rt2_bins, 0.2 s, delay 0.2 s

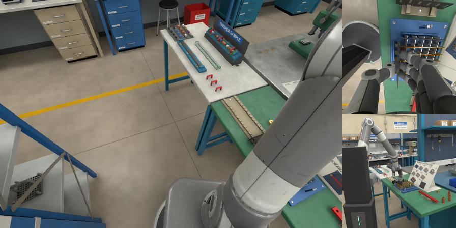R 283 -315 107, 3 -10 -99, 44 -89 11, 0, tips 0 -10 175, 30 8 178, 0 9 177, -30 9 177. Base. Camera 13 164 815, 58 5 -81, 9 -100 0

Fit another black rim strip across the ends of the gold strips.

0 128 128 127 128 128 128 255 128 128 128 128 128 128 128 128 128 128 128 128 128 128 128
